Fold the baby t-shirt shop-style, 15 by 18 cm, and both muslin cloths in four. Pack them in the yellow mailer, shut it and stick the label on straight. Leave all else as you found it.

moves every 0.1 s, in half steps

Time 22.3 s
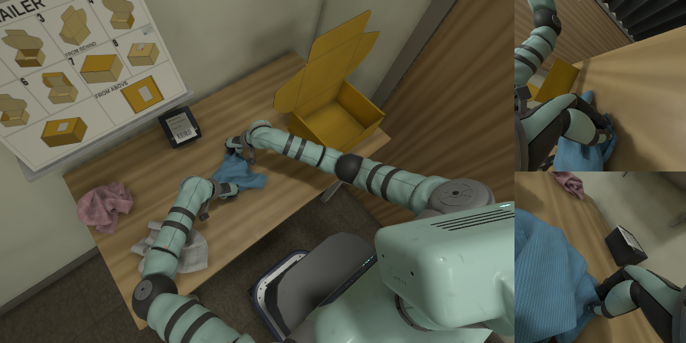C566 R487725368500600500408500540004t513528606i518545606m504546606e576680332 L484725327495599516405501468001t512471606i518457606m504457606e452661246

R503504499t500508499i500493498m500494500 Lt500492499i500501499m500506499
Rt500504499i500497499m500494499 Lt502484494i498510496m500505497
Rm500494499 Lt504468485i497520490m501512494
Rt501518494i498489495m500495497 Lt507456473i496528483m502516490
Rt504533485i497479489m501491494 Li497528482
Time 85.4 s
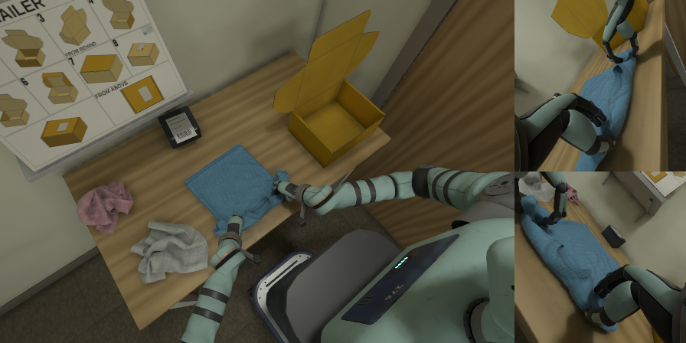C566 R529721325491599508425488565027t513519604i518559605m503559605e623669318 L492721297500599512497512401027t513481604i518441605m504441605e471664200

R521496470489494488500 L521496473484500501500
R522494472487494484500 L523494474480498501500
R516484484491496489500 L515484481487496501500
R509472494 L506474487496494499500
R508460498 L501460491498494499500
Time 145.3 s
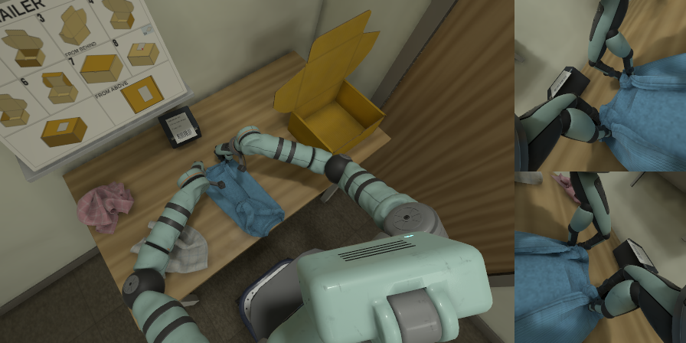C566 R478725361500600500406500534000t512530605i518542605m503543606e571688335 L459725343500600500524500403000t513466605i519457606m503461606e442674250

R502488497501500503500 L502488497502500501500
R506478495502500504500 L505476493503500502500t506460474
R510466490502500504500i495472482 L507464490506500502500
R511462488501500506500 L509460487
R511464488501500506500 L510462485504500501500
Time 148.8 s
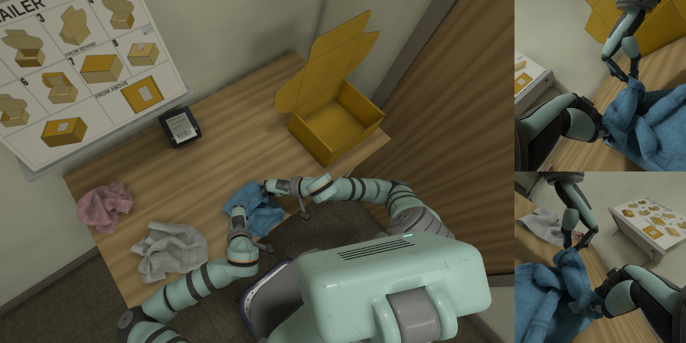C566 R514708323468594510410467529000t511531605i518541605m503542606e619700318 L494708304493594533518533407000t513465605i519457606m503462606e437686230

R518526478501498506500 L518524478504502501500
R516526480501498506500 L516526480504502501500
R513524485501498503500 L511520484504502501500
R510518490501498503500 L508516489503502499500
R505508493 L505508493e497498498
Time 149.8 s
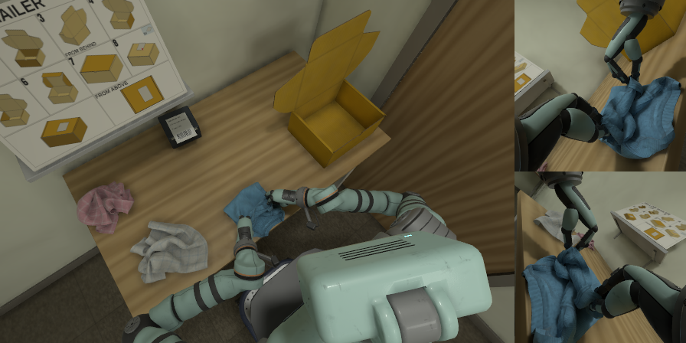C566 R519716318464593510411462526000t511531605i518541605m503542605e627702310 L498715299493593537515538409000t513465605i519457606m503462606e439691225

hold
L501496498
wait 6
R501498496 L502498497
R505500493 L503500495
R506502492 L506502492
R507502490501500498500i495472482 L507502490
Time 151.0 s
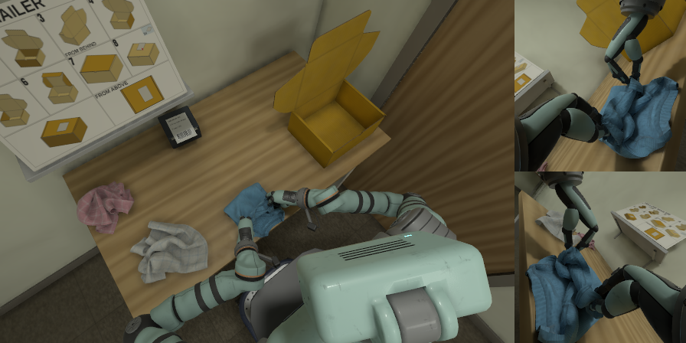C566 R519716317464593510411462526000t511531604i518541605m503542605e628702309 L499715299494593537515538409000t513465605i519457606m503462606e440691225

R508504489 L505502489
R510504490 L505504489
R506502492 L507502490
R505500493 L506500492
hold
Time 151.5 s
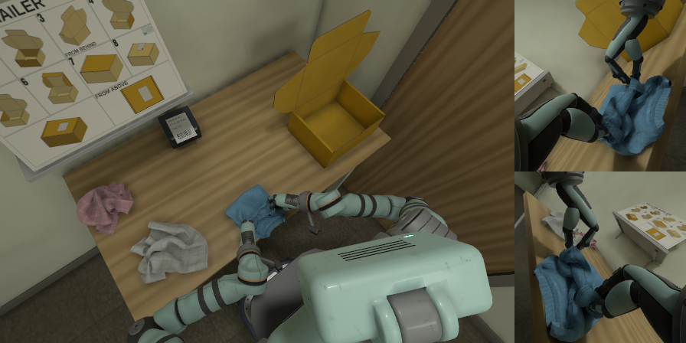C566 R521718315464593511411463526000t511531605i518541605m503542605e629702307 L500717296493593537515538409000t513465605i519457606m503462606e441693224

R501498498 L501498498
hold
hold
R502498497t507539476m502486491 L501498496t506462475m502514491
R505498496499500497500t505530485i497481490m501493495 L502498494t504472484i497519489m501506494
R506496495t503508496i499502499m501506498 L504496491497500501500t501495496i499501498m500492499
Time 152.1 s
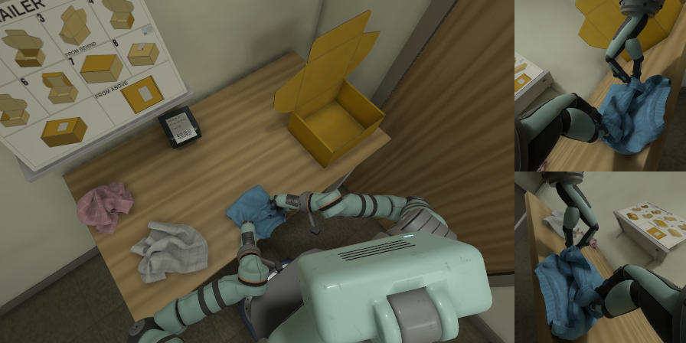C566 R522718315465593510411464526000t511531605i518541605m503542605e630702307 L500717296493593537515538409000t513465604i519456606m503462605e441693223

R507496493499498497500t502492500i499511500m501516501 L504496488496500499500t500512500i499486500m500483500
R510496492498498496500t502489500i499515500m501515500 L504496488496500499500t500516501i499485500m501482501
R508496491498500496500t502486501i499516499m500513500e498506489 L504496488496500499500t500518501i499486499m502483500
R502494490501500496500t500492501i500510500m500505500e474554418 L504498488496500499500t500509500i500494499m501493500
R506496492501500496500t500497500i500503500m500501500e443586344 L504498488496500499500t500503500i500500499m500498500
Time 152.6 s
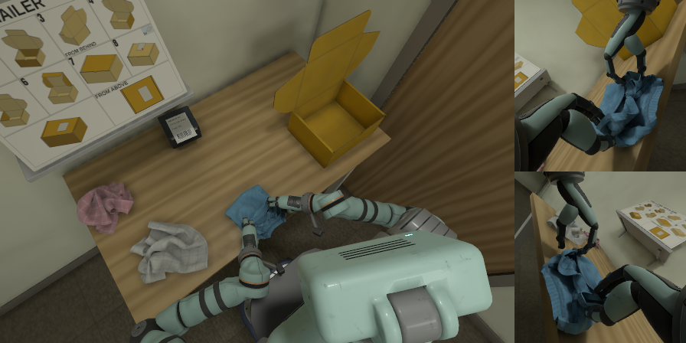C566 R524718313469595509409467526027t513520605i517559605m504559605e629706299 L502717293494594532516533407027t513480604i518441605m504441605e442695223

R509496494t500501500e420574325 L504496488496500499500t500499500i500502500m500502500
R508498496499500497500e410546350 L504496488496500499500
Re437520412 Lm500501500
hold
hold
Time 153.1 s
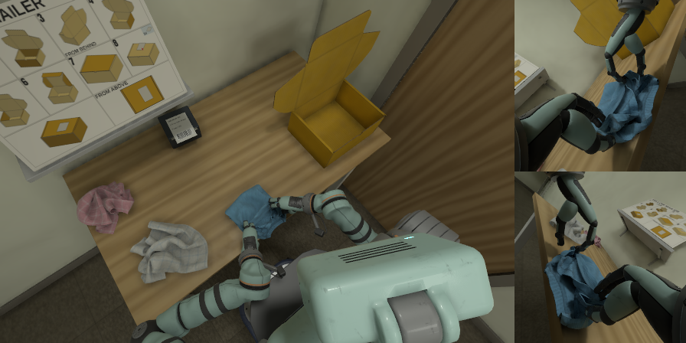C566 R525718312470595508409469526024t513521605i517558605m504558605e614717268 L502717291495595530516531406024t513479604i518443605m504442605e443695222

R503498499
hold
hold
R499496497 L501496498
R501488498e512492518 L501488498e519516477
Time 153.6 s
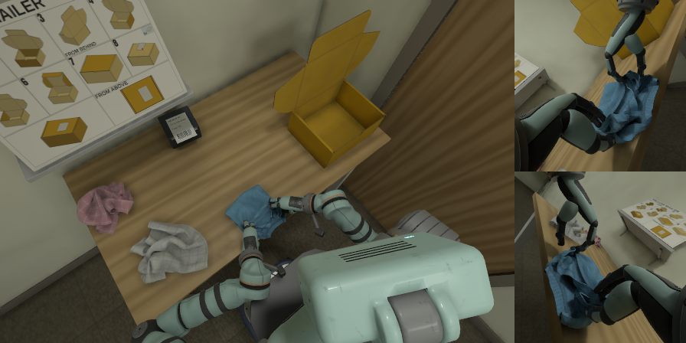C566 R525718312470595509409469526024t513521605i517558605m504558605e614717268 L502716291495595530516531406024t513479604i518443605m504442605e443695222

R501472498e528472537 L501474498e541524448
R501458498502500501500e532454544 L502458497e555512438
R502450497e530446545 L502448497e560502442
R501446498e524446543 L501446498e561496450
R500450500e517446536 L500450500502500501500e553486462
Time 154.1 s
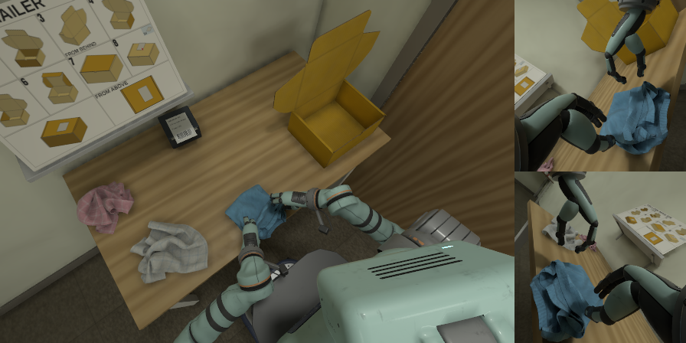C566 R525706312470595510409468526024t513521605i517558605m504558605e620705280 L502705291495595530516530406024t513479604i518443605m504442605e458698209

R500456500e514448525 L500458500e541476470
R498460499e515450517 L501462498e535474474
R501460498e513448519 L499458497e540474474
R501460498e515448517 L501460498e539472476
R501460498e512448518 L501460498e540472477
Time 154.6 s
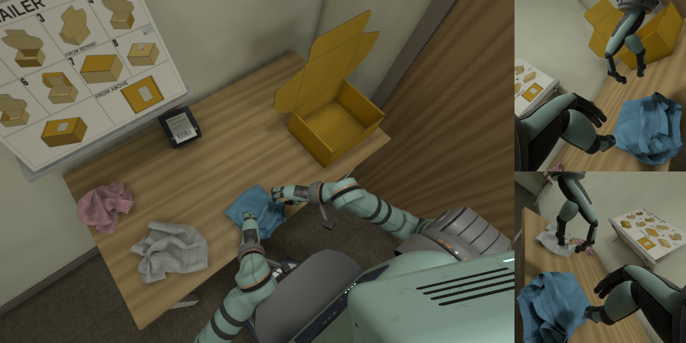C566 R525694312470595509409468526024t513521605i517558605m504558605e624691286 L502693291494595530515531406024t513479604i518443605m504442605e469691201

R501460498e512448521 L501460498e545474478
R501464498e514446522 L501464498500498500500e550476477
R499472497e516446516 L499474497e551474472
R499486497498500499500e511464515 L499486497e549488475
Re506486512 L501496498500500500500e532502488
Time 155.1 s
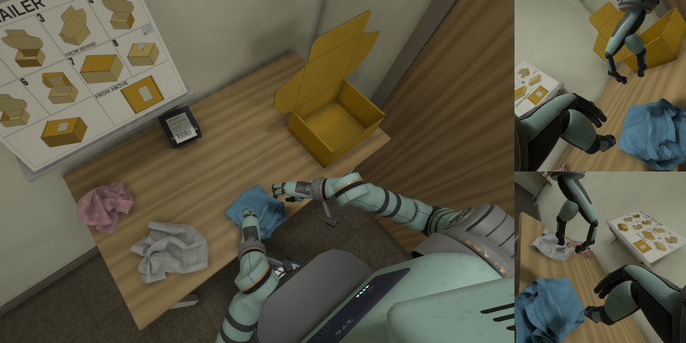C566 R525688312470595509409469526024t513521605i517558605m504558605e628677291 L502687291494595530516531406024t513479604i518443605m504442605e482685195

Le513508499
L498496499
hold
R500496500
R501496506499502497500 L493496500498500499500
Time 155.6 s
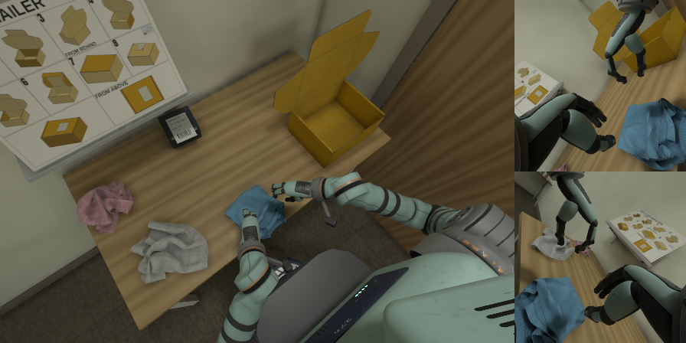C566 R525688313471595508408470526024t513521605i517558605m504558605e628677292 L502687291495595530516530406024t513479604i518443605m504442605e484686195

R501494513499504494500 L482496505494502498500
R499494526497504491500 L470498511488502499500
R500496539495506487500 L460498516486502500500
R500496542493506485500 L456498518485502497500
R500496539493506485500 L456498518485504497500
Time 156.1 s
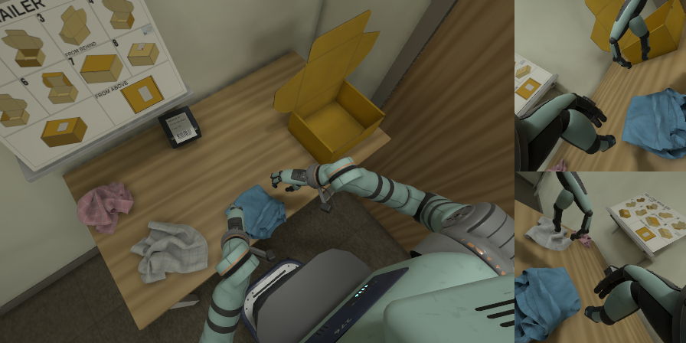C566 R525688321480598506407479531024t513521605i517558605m504558605e623676300 L494688294497598520515520403024t513479604i518443605m504442605e480685201

R501496540496506485500 L457496516484504499500
R501496540496508485500 L455496515484502499500
R500494539496508485500 L455498515484502499500
R500496539494506484500 L458498515484502499500
R502496533495504487500 L465498512488502499500
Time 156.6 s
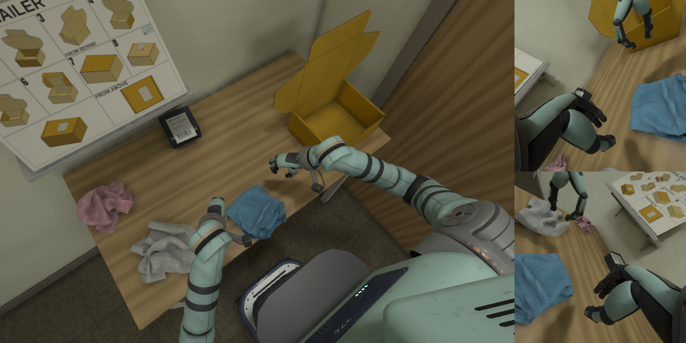C566 R526688333497600501408496538024t513521605i517558605m504558605e617671311 L480688299500600503512503401024t513479604i518443605m504442605e473681210

R501496523497504491500 L474496509491502499500
R502496511 L485496504
R501496503
hold
hold
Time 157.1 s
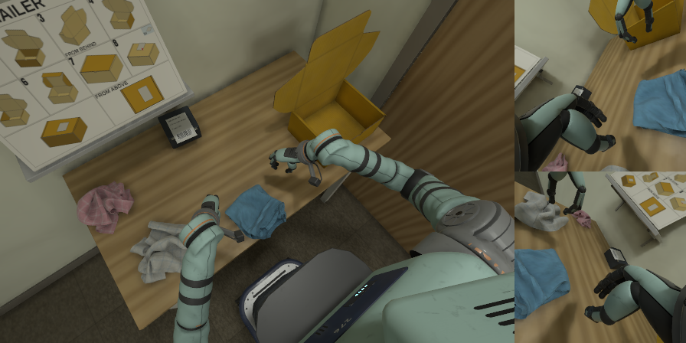C566 R526688336499600500408499539024t513521605i517558605m504558605e615669314 L478688300501600500511500401024t513479604i518443605m504442605e471679213

R499496497
hold
hold
R499498497
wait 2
R501504496500504500500t500498500i500501500m500502500 L503504495501494498500t500502500i500498500m500498500
R502512494499508502500t500492500i500507500m500507500 L507512493502488497500t500508500i500492500m500492500
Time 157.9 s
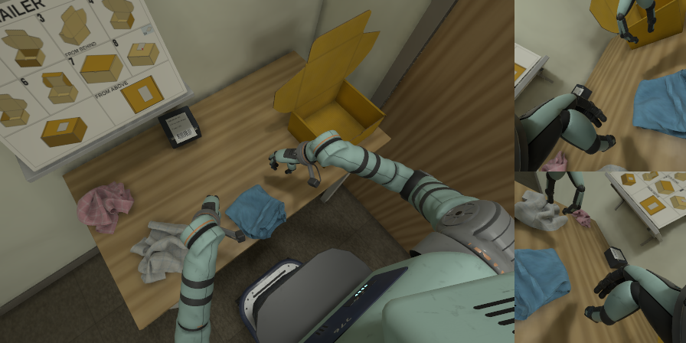C566 R526689335499600500409499541025t513520605i517558605m504559605e615670314 L478689299501600501514501401025t512480604i518442605m503442605e471680212

R502522494497512501500t500487500i500513500m500513500 L511522488502482494500t500513500i500487500m500487500
R500528493496516502500t500483500i500517500m500516500 L514530488502478494500t500517500i500483500m500483500
R501532491498518503500t500481500i500518500m500518500 L514532488503474492500t500519500i500482500m500482500
R502532494498518503500t500483500i500516500m500516500 L514532488503474492500t500517500i500487501m500484500
R502534494496518502500 L512534489505474493500i500490500e513508475
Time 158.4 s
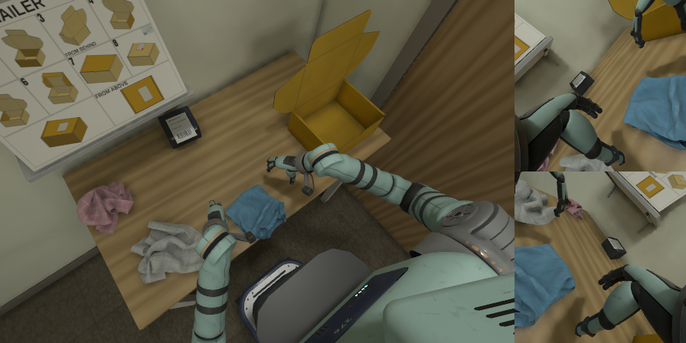C566 R526697334497600497416499554069t513499605i517581606m504580606e616675307 L481697297507600504534501406069t512501605i518420606m503420606e479684206

R502534494496518502500 L511534491505474493500e497502476
R499532494496518502500 L508534491503474492500e509504480
R499532494499518502500 L507534490503476492500
R502534494499516502500 L508534491504476491500
R502534494496516502500 L508532496504474491500e514506488
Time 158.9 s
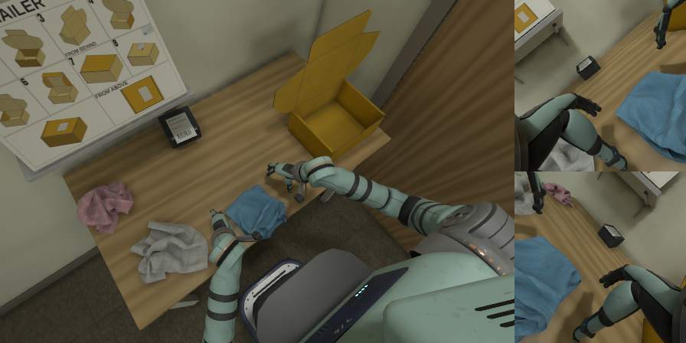C566 R526708333494600494427500568079t513493604i517585605m504585605e615679299 L484708295514599510558501418079t512507604i518415605m503415605e484686201

R501532496498516503500 L505534496503476495500e497500493
R498534499498514503500 L502534497503480495500e500502493
R498534496499508502500 L503534499e505502493
R498534496 L503534499e501500496
R498534496 L503534499500500500500e497498498
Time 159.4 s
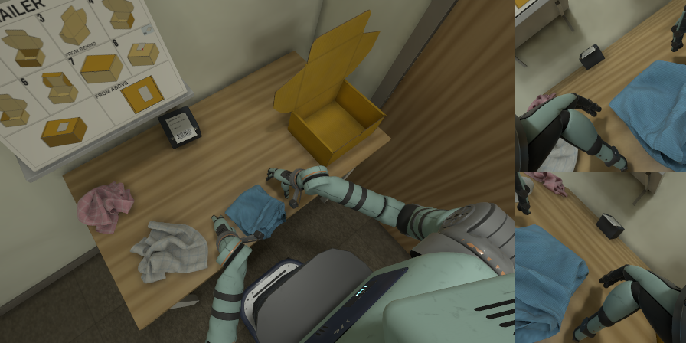C566 R525718332492599493433500574079t513493604i517585605m504585605e614681293 L485718296515598514567500426079t512507604i518415605m503415605e484686199

R499532497 L503534499e497498498
R499526497 L503526499e496500499
R501518496 L501518498
R501508496
L499500497
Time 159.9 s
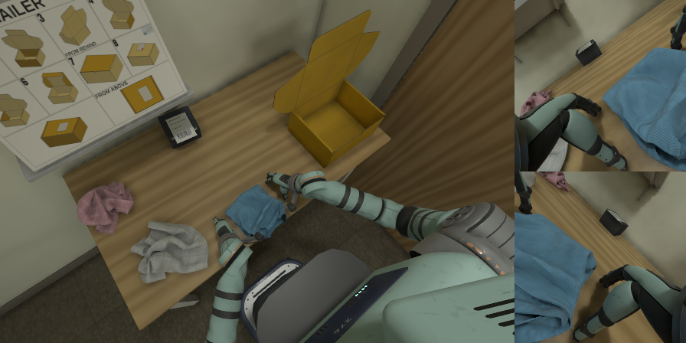C566 R525725332492599493433500574079t513493604i517585605m504585605e614682292 L486724296515598514567500426079t512507604i518415605m503415605e483686198

hold
hold
R496496495 L503496502
R490496490 L507496505
R481496485 L510496507
R478496482 L511496508
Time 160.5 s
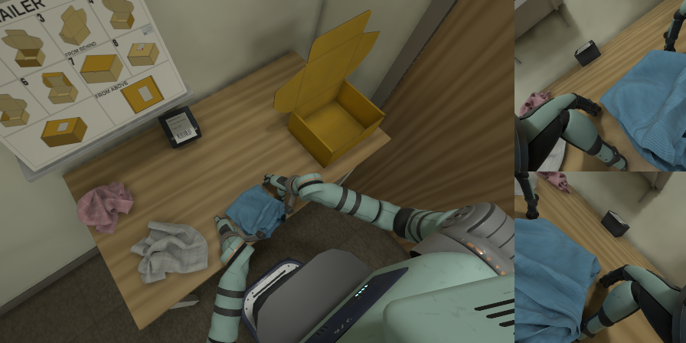C566 R522724330492599493433500574079t513493604i517585605m504585605e612683291 L487724297515598513567500426079t512507604i518415605m503415605e484686200

R481496482 L513496509e501498513
R486498485 L515496510501500498500e494496515
R491498492 L514498512e493496517
L514498512e493496517
L515496513e494496520
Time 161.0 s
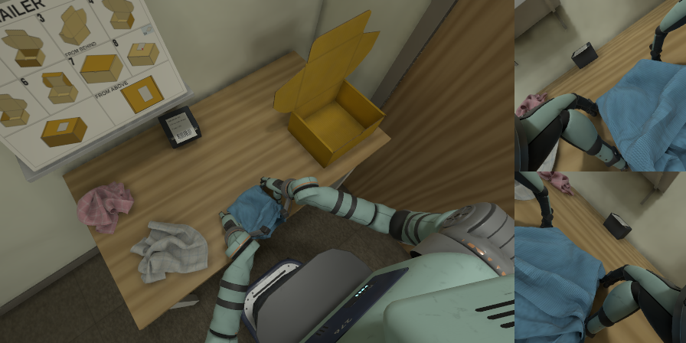C566 R520725327492599493433500574079t513493604i517585605m504585605e609684290 L490724301516598514567500426079t512507604i518415605m503415605e483685204

R503496499 L516496511e494496520
R504496501 L516496511e495496518
L515496513e496496519
R503498502 L516498511e502498518
R505498503 L516496511e507500517
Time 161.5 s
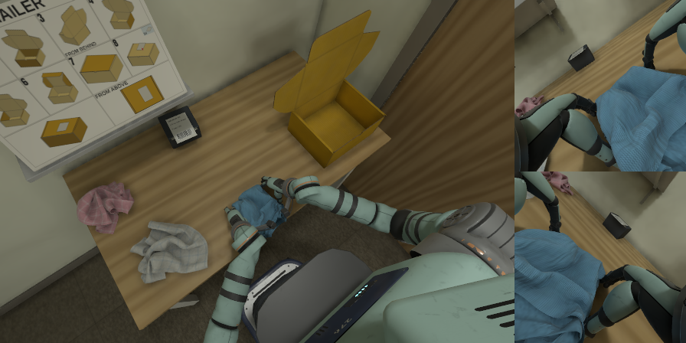C566 R520725328492599493433500574079t513493604i517585605m504585605e610683290 L494724304516598514567500426079t512507604i518415605m503415605e482684209

R505496503 L516496511e510500517
R508496503 L516498511e510498517
R509496504 L518498513
R508498506 L517498514
R510498507 L517496514
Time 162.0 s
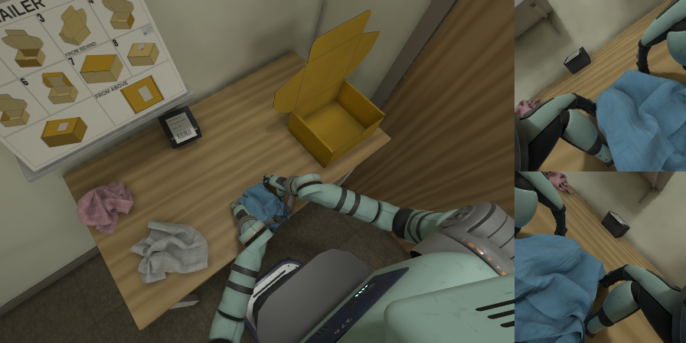C566 R522724330492599493433500574079t513493604i517585605m504585605e611683291 L499725309516598514567500426079t512507604i518415605m503415605e485684213

R513498509 L518496513
R515498510 L518498513
R515496510500502500500 L519496515
R516496511 L517496514
R517496514 L518496513
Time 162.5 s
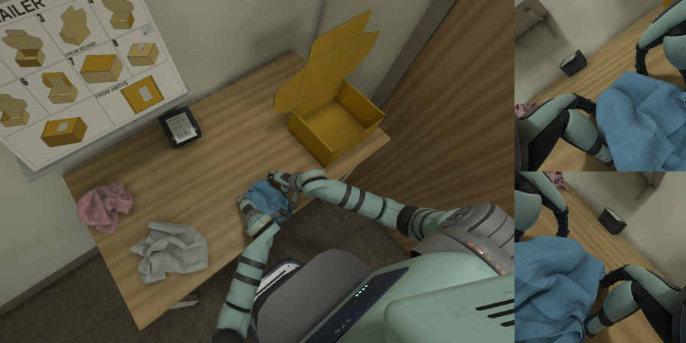C566 R526724333492599493433500574079t513493604i517585605m504585605e614682292 L504724313516598514567500426079t512507604i518415605m503415605e489683218

R520498516 L520498514
R522498518 L521498515
R525496520 L520498514e503492524
R527496521 L520496514e496490527
R528498522 L519496515e499490526
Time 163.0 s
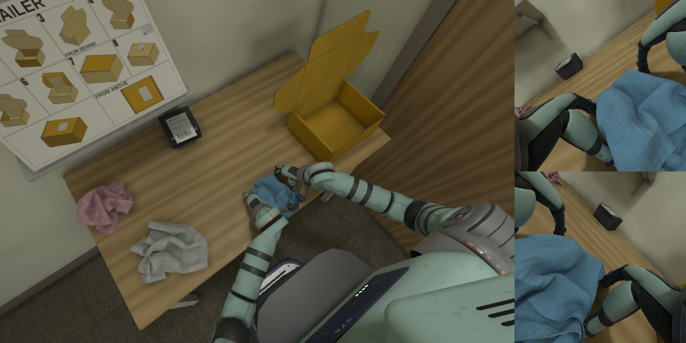C566 R532724339492599493433500574079t513493604i517585605m504585605e619679295 L509724318516598514567500426079t512507604i518415605m503415605e491682224

R532498524 L519496515e502490526
R535496527 L521496515e503488527
R537496528 L521496515e503488527
R540496530 L521498515e499486529
R540496533 L519498515e496482531
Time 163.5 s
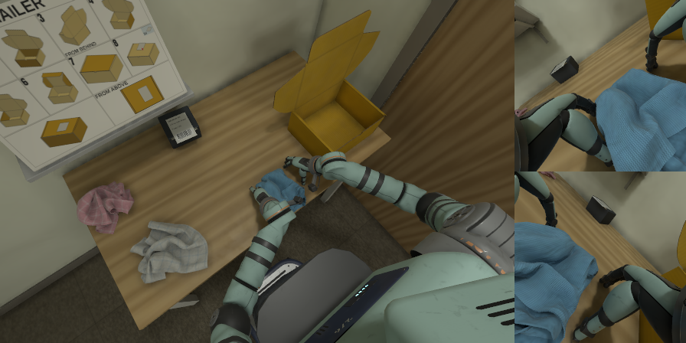C566 R542724348492599493433500574079t513493604i517585605m504585605e627674299 L515725323516598514567500426079t512507604i518415605m503415605e491678231

R533498526 L515496513e495484528
R523498519 L511496508e498488520
R513496509 L506496502e499494512
hold
hold
hold
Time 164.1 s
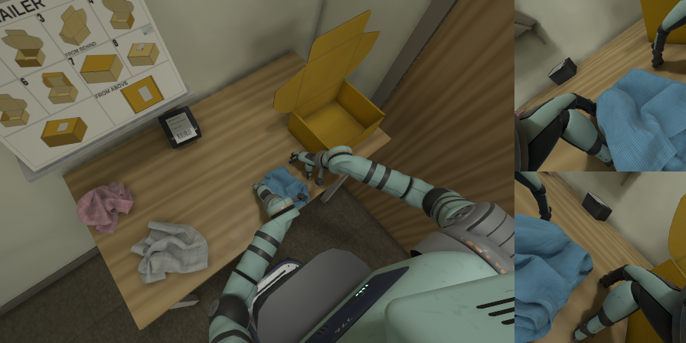C566 R548724352492599493433500574079t513493604i517585605m504585605e630671302 L517724325516598514567500426079t512507604i518415605m503415605e490676236

hold
R505494503 L491494492
R511488508 L483488483500498500500e477502491
R511478508501498498500 L479480478e465500490
R509470504 L479472478e469500488
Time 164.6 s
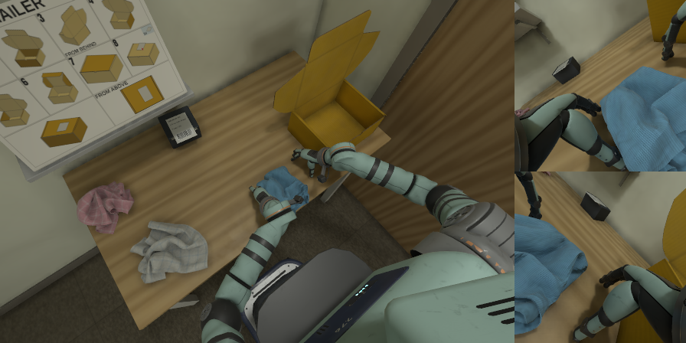C566 R550721354493600493433500574079t513493604i517585605m504585605e632670303 L514721322515598514568500426079t512507604i518415605m503415605e486676233

R506462502 L481462482
R503454499 L486454485
R500448500 L491450489
R500446500 L491446492
R501448498 L490448490499502502500
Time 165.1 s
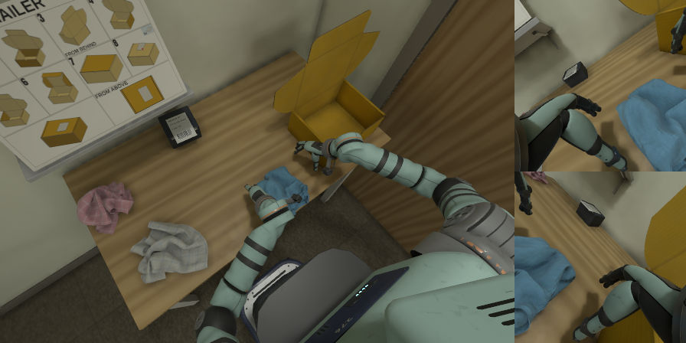C566 R550709355493600493433500574079t513493604i517585605m504585605e635665306 L511709319516598514568500426079t512507604i518415605m503415605e483677230

R499450497 L488452489499504504500e489498502
R495454497501498498500 L484456489498510506500
R492458497502496497500 L480458491495514507500
R491458496503496495500 L477458491495516507500
R489458495505496496500 L474458492494516508500
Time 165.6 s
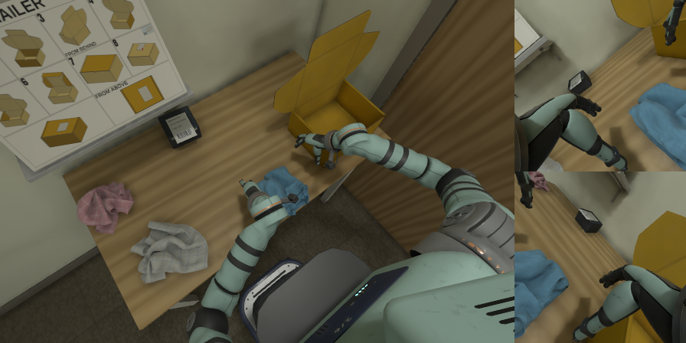C566 R549699355495600495431500572079t513493604i517585605m504585605e635661311 L506698317512599510560501420079t512507604i518415605m503415605e479676231

R486460495504496498500 L471460492494516508500
R485462494502496497500 L469462493496516509500e459476510
R481462492502496497500 L463464494496516509500e442466513
R479464492502496497500 L460464494495516507500e452472510
R477466494503496495500 L460464494495516507500e472486502
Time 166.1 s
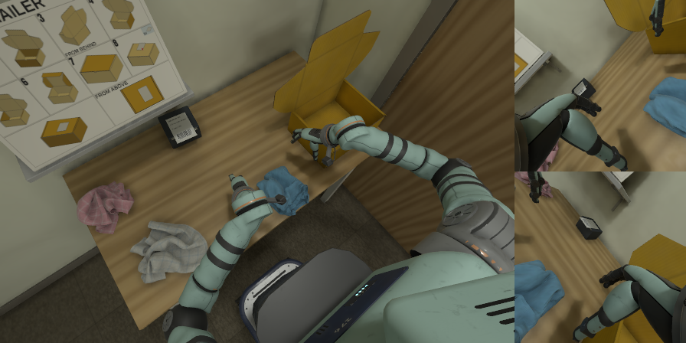C566 R544688354499600498428500570079t513493604i517585605m504585605e632658317 L495688315504600503545501411079t512507604i518415605m503415605e468670232

R477466494 L460466494494514508500e478488500
R481472492504498498500 L467472494495512507500
R487480494 L475482495497508505500
R493488495 L486490495499504502500
hold
